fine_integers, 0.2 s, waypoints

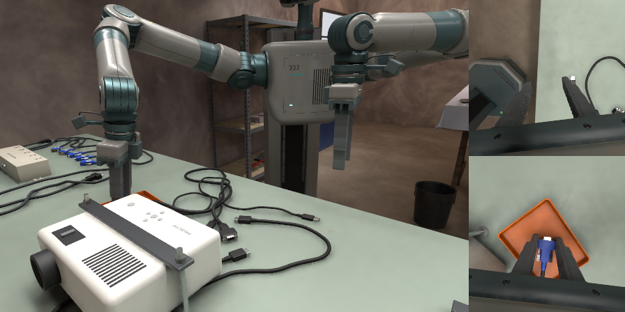R 540 -581 825, -2 -14 -99, -99 12 0, 33. L 591 -72 924, 0 0 -100, 85 -53 0, 60. Camera 1194 -345 1137, -95 6 -30, 7 100 -4
53968,-58077,82510,20156,-22684,1359,3309,59095,-7151,92399,27503,15151,26,5992

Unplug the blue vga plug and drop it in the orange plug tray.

53991,-58556,82135,20136,-22694,1385,0,59101,-7129,92395,27511,15144,20,5992
